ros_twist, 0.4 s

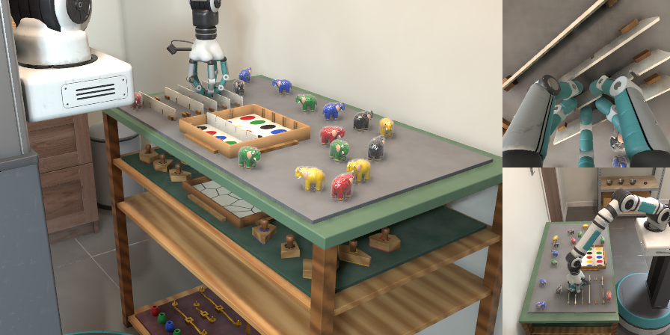R 587 340 43, 0 0 -100, 100 0 0, 28, tips 0 -22 146, 21 -7 147, 13 18 146, -13 18 146, -20 -7 147. Base. Camera -309 -1164 522, 53 76 -38, 82 -57 0

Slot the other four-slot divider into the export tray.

twist: {linear: {x: 0.000, y: -0.001, z: -0.008}, angular: {x: 0.00, y: 0.00, z: 0.00}}
gripper: {position: 0.027}
thumb: {thumb_x: 0.000, thumb_y: 0.002, thumb_z: 0.000}
index: {index_x: -0.003, index_y: 0.002, index_z: 0.002}
middle: {middle_x: -0.002, middle_y: -0.003, middle_z: -0.001}
ring: {ring_x: 0.002, ring_y: -0.004, ring_z: -0.001}
little: {little_x: 0.004, little_y: 0.000, little_z: 0.000}
cmd_vel: {linear: {x: 0.000, y: 0.000}, angular: {z: 0.000}}
